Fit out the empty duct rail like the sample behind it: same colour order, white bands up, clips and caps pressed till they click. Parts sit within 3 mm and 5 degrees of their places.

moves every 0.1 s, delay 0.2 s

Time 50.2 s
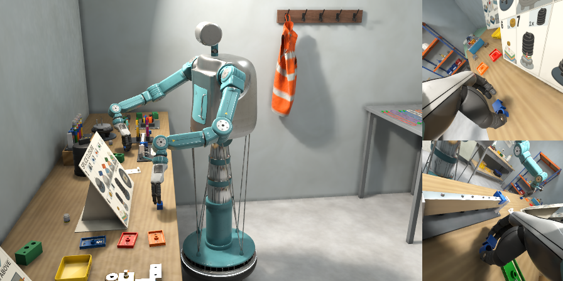C517 R378679792500600500555500416035t515522624i521572625m504571625e416613851 L443679625500600500493500600049t515486624i521421626m504421625e510622677

R517477496499536500500e513494543
R518483495499537500500
R518486495499537500500
R518488495499537499500
R517489495499537499500
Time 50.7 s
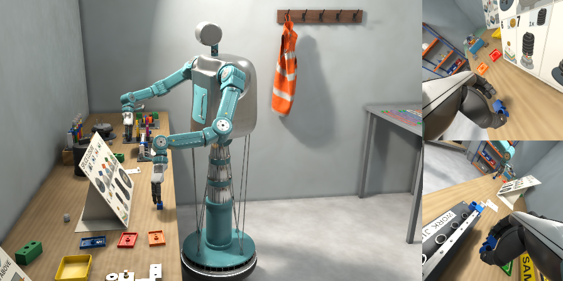C517 R385664790499600501499501400035t515522624i521572625m504571625e422611874 L443678625500600500493500600049t515486624i521421626m504421625e510622677

R516491495499537500500
R516493495500538500500
R515494495500538500500
R515495496500538500500
R515497496500538500500
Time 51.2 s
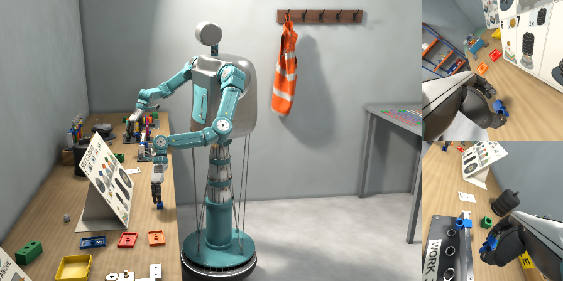C517 R395659788500600501436501423035t515522624i521572625m504571625e427616877 L443678625500600500493500600049t515486624i521421626m504421625e510622677

R515499496500536500500
R514504497500529500500
R510507497501522500500
R505509499501512500500
R501508499
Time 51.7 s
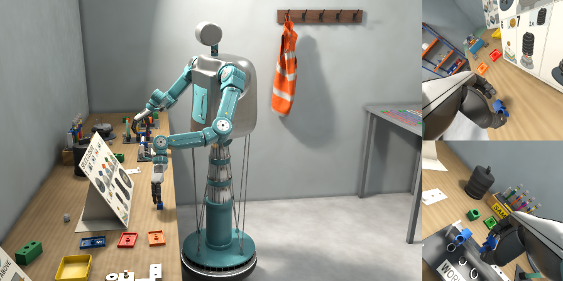C517 R403658786500600499402500478035t515522624i521572625m504571625e433629863 L443678625500600500493500600049t515486624i521421626m504421625e510622677

R500506500
R500504500
hold
hold
hold
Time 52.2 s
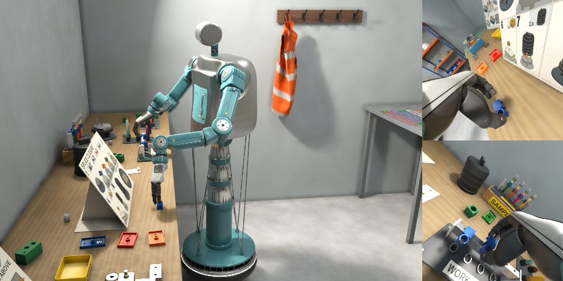C517 R404661785500600500401500488035t515522624i521572625m504571625e435632859 L443678625500600500493500600049t515486624i521421626m504421625e510622677

R501501500500498500500
R502502499499495500500
R502503499498494500500
R501503499498495500500
R501502500499497500500
R500502500
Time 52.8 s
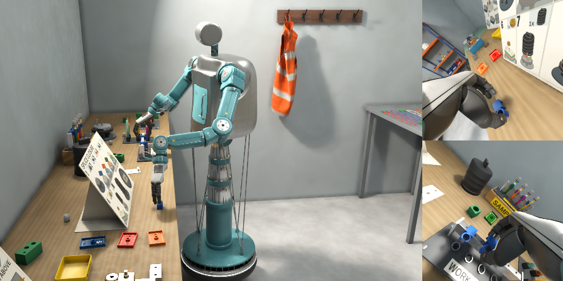C517 R405662785500600499402500483035t515522624i521572625m504571625e435631861 L443678625500600500493500600049t515486624i521421626m504421625e510622677

R500504500
R500506500
R500509500
R500511500
R501509500
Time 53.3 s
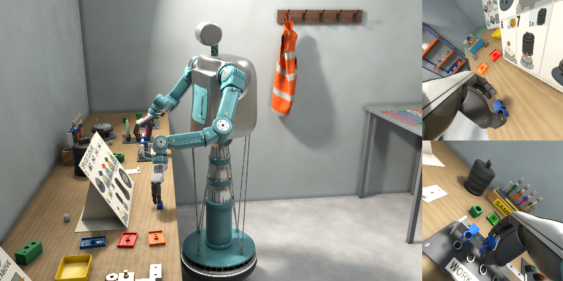C517 R405664785500600498402500480035t515522624i521572625m504571625e436631863 L443678625500600500493500600049t515486624i521421626m504421625e510622677

R501506500
R500503500
R500502500
hold
hold
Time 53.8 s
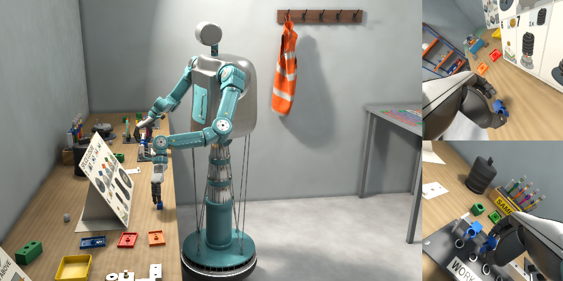C517 R405668785500600498402499480035t515522624i521572625m504571625e437632863 L443678625500600500493500600049t515486624i521421626m504421625e510622677

R500505500t502520495i500487497m501493498
R500509500t504534488i500478493m501488496
R500512500t505543482i500472490m501486495
R499515500
R500516500i498474491m500486496e500500501
R500517500t506543481
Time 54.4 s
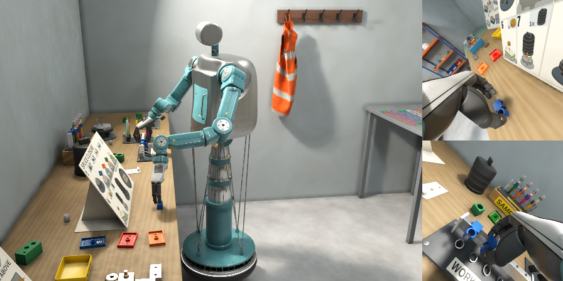C517 R404669785499600497402498480031t514523624i522569624m504569624e438632863 L444678625500600500493500600049t515486624i521421626m504421625e510622677

hold
hold
hold
R501510501
R502505502
R502501501
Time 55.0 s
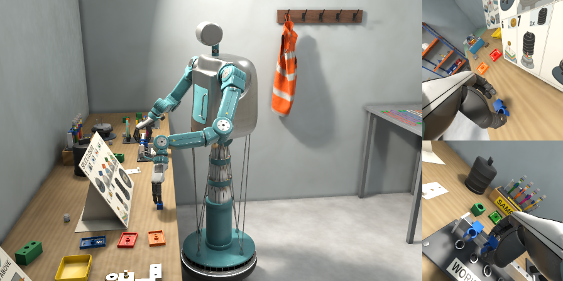C517 R404669784499600497402498480031t513523624i520569624m504568624e437632863 L444678625500600500493500600049t515486624i521421626m504421625e510622677

R502498501
R501498501
hold
Rt506541482i500473490
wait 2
L504502500
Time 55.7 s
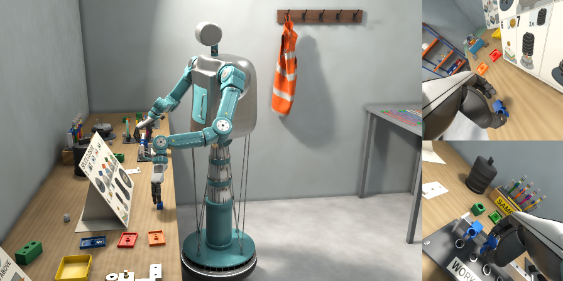C517 R404669785500600498402499480031t514524624i520570625m504570625e437632863 L443678624500600500493500600049t515486624i521421626m504421625e510622676

L507503499500499500500
L506504499
L502505500500499500500
L501507500
L500509500
L500510500
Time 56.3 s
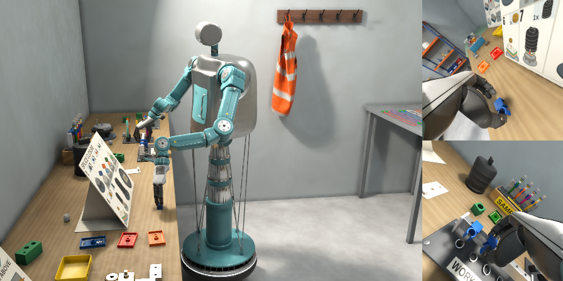C517 R404669785500600498402499480031t514524624i521570625m504570625e437632863 L445680624500600500492500600049t515486624i521421626m504421625e511622677

L500509501t500497500i500503500m500503500
L500507501t500495500i500505500m500505500
L501504500i500505500m500505500
L500502500t500496500i500506500m500505500
Lt500496500i500506500m500505500
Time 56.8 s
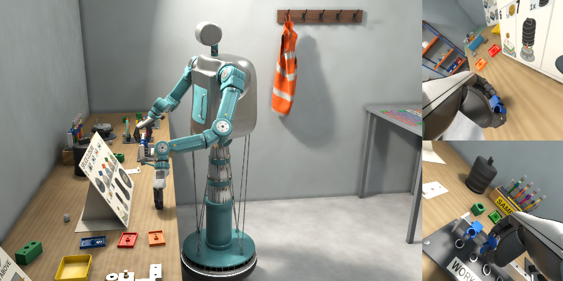C517 R404669785500600498402499480031t514524624i521570625m504570625e437632863 L445685624500600500492500600045t515483624i521424626m504424625e510623678

Rm501484494 Lt500501500i500501500m500505500
Li500502500m500501500
Lt500496500i500504499
Lt501490499i500507499m500501500
Rt504532489i500479494m500488496 L500498501t501488498m500502499
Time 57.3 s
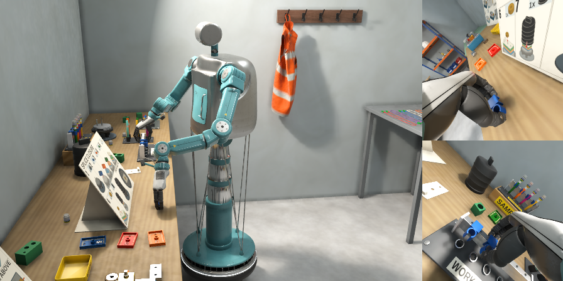C517 R404669785500600498402499480031t514524624i521570625m504570625e437632863 L445685624500600500492500600039t515483624i521429626m504429625e510623678

R501500500t501511498i500493499m500496499 L499489506500502500500
R501501500t500499500i500501500m500501500 L497479513500506500500t501489498i499508498m500504498
Rt500499500i499501500m500501500 L491474532500513500500t500490499i499509498m500505499
R501500501t500499500i499501500m500502500 L485475550500520500500m500504499e518500497
R501499501t500499500i500501500m500502500 L481477561500524500500e514500498
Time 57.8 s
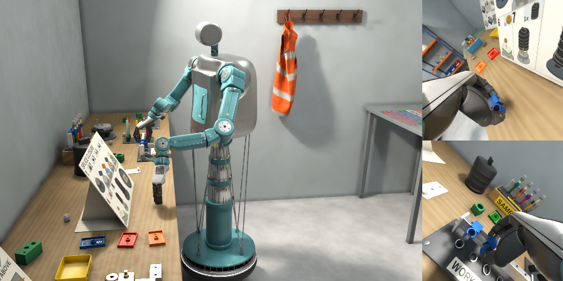C517 R405669785500600498402499480035t514521624i521572625m504571625e437632863 L444679628500600500498500600035t515479624i521429626m504430625e512623677

R500496500t500494500i500505500m500505500 L480478564501526500500
R499484501500498500500t500489500i500511500m500510500 L480480565501526500500
R496472503500494500500t501494500i500506500m500505500 L480482566501526499500
R489468508501482500500 L480483567501527499500
R483468513501471500500t501501500i500498500 L479483566501527500500e486503505
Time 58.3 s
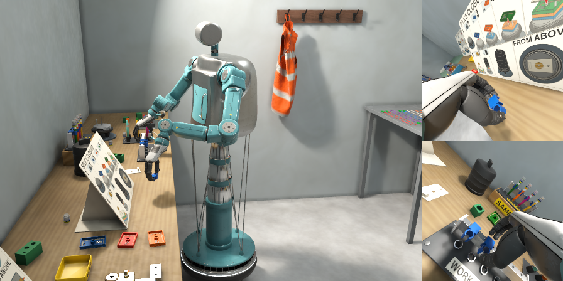C517 R405664785500600498403500478051t514514624i521580625m504580625e436631864 L434667661500600499542501591035t515480625i521430626m504430625e518624677

R480470517501465500500i500497500m500499500 L479483566500527500500e482502506
R479473517501464500500t500501500 L480484566500527500500e477503509
R479476517500463500500 L480485566501526500500e474504512
R480480516500465500500 L479486566501526500500e471503515
R483487514500471500500 L479488566501527500500e469502517
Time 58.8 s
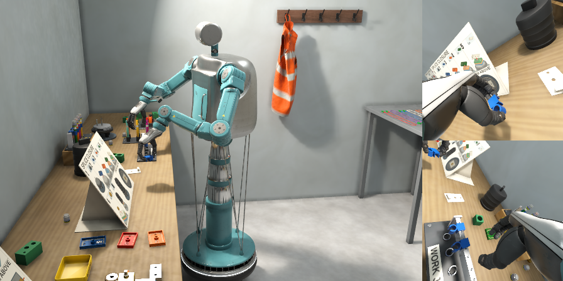C517 R395648793500600501430501429050t515514624i521579625m504579625e428615879 L423658697500600499581500559035t515480625i521430626m504430625e510626681

R487495510499479500500 L480491564501526500500e469501519
R493499505499489500500 L484497552501521500500
R498500501500496500500 L488501538501515500500
L494502520500509500500
L498501506
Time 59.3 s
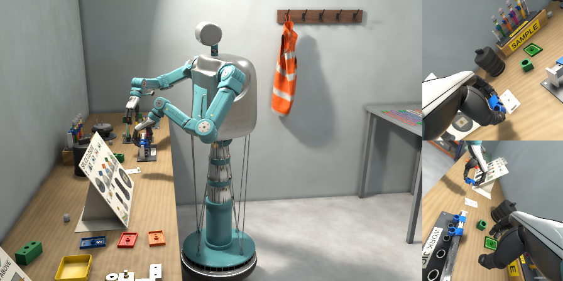C517 R389644798500600500462500407049t515514624i521579625m504579625e425604886 L413654729500600500598500519035t515480625i521430626m504430625e494627690

R500500500
hold
hold
B498494500
B495483500
B492470500
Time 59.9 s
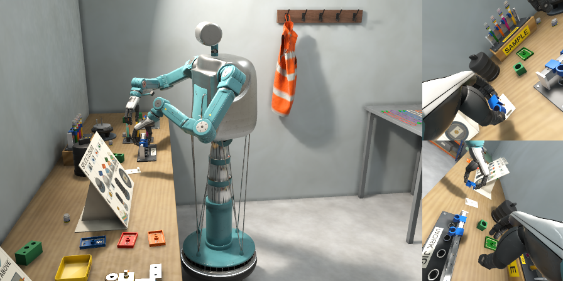C517 R389644798500600500463500407049t515514624i521579625m504579625e425604886 L412654732500600500599500514035t515480625i521430626m504430625e492627692

L500499504500500500500 B490459499
B487451499
B485445499
B484442499
B484441499
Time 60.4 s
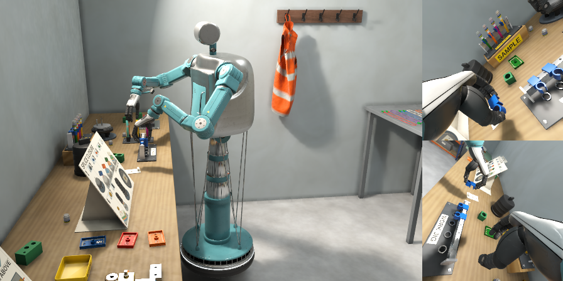C517 R386644816500600500462500407049t515514624i521579625m504579625e423604904 L410655751500600500599500513035t515480625i521430626m504430625e489627711

B485442500
B486446500
B488453499
B490462499
B492472500
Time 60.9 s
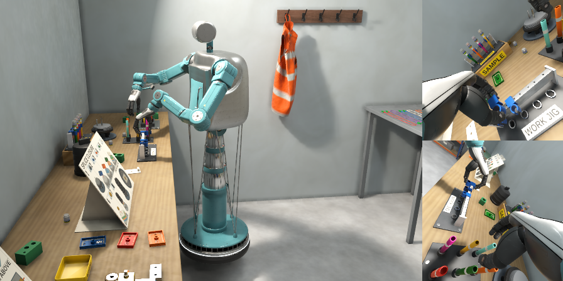C517 R382644850500600500462500407049t515514624i521579625m504579625e419604938 L405654784500600500599500513035t515480625i521430626m504430625e485627744

B495483500
hold
Lt502489498i500507499m500502500
hold
hold
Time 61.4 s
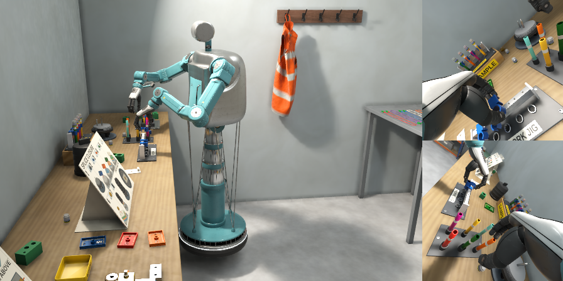C517 R380644865500600500462500407049t515514624i521579625m504579625e417604952 L403654799500600500599500513035t515480625i521430626m504430625e482627758

hold
hold
hold
R506502508500492500500 L499511501500501500500
R513506518500482500500 L497520503500502500500
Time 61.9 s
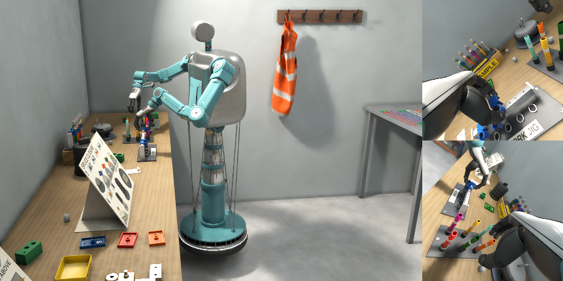C517 R380644864500600500462500407049t515514624i521579625m504579625e417604952 L403654798500600500599500513035t515480624i521429626m504430626e483627757

R519511528500472500500 L498518503
R524517533500466500500 L500511501
R526523536500463500500 L500506500
R526530536500462500500 L500503499
R524542534500464499500 L500501500
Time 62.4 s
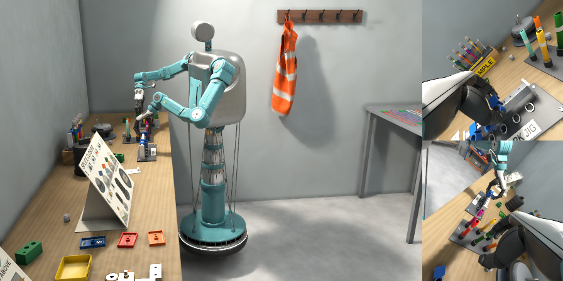C517 R388648874500600500499500400049t515514624i521579625m504579625e422599960 L402661799500600500599500511035t515480624i521429626m504430626e484629759

R521551530500469499500
R515548519500479500500
R508540509500489500500 Lt500490498i500508498m500503499
R502526503
R500514501
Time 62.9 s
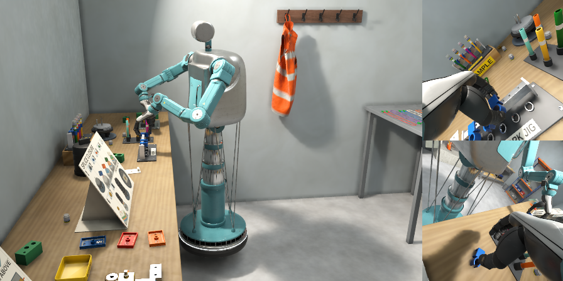C517 R399670890500600499553499415049t515514624i521579625m504579625e426603962 L403662799500600500599500511035t515480624i521429626m504430626e484629759

R500506500
R500503500
hold
hold
hold
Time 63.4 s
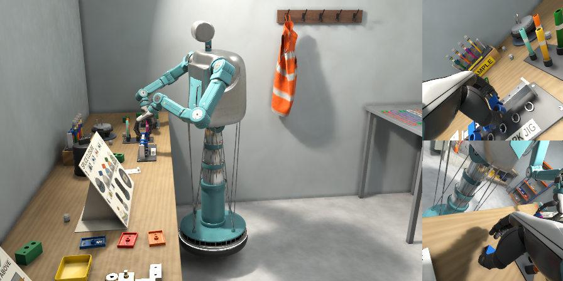C517 R400678891500600500556499417049t515514624i521579625m504579625e427607959 L403662799500600500599500511035t515480624i521430626m504430625e484629759

L499501499500502501500
L499503498501504501500
L500506498
L500508499
L500510501
L500511501
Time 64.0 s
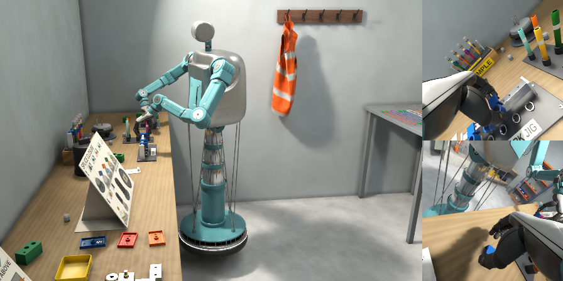C517 R400678891500600500556500417049t515514624i521579625m504579625e427607959 L402663798499600501600501508035t515480624i522430626m504430625e486629758

L500509500
L500506500
L500503500
hold
hold
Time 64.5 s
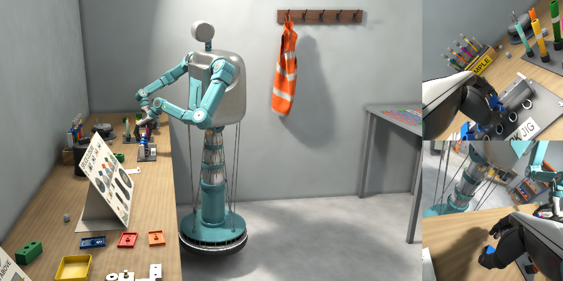C517 R400678891500600500556500417049t515514624i521579625m504579625e427607959 L402668798499600501600501508035t515480624i522430626m504430625e487631759

L500505500t502478495i499514497m500506499
L499508500t504464487i499523492m500511496
L499511500t506456481i499528489m501514495
L499514500t506456481
L500516500i498528489m501514495
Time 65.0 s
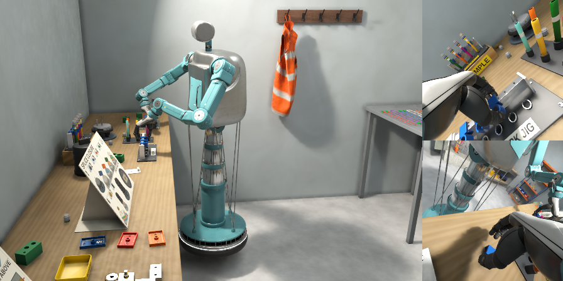C517 R400678891500600500556500417049t515514624i521579625m504579625e427607959 L402669798499600501600501508032t514479624i522432625m504432624e487631759

L500516500
L500516501
hold
hold
L502510502
